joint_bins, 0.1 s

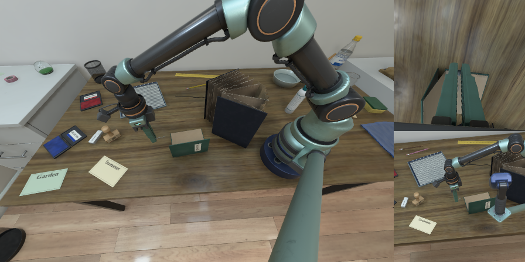R joints -48 48 70 66 162, 341 376 96, -5 -6 -100, 91 -41 -2, 5. Camera 37 414 497, 46 -37 -81, -62 -78 0

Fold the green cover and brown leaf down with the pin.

135 123 138 120 120 17
